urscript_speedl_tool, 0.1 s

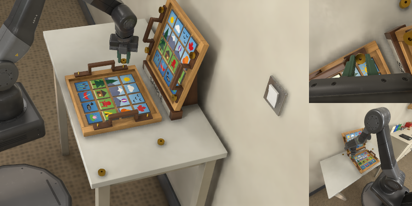R -38 1123 1492, 1 99 17, 100 0 -5, 23. Base. Camera 2019, 5 67 74, 100 -8 0

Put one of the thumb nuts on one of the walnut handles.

speedl(in_tool([-0.001, 0.000, 0.009, 0.03, 0.00, 0.05]), a=5)
rq_move(225)
set_base([0.000, 0.000, 0.00])
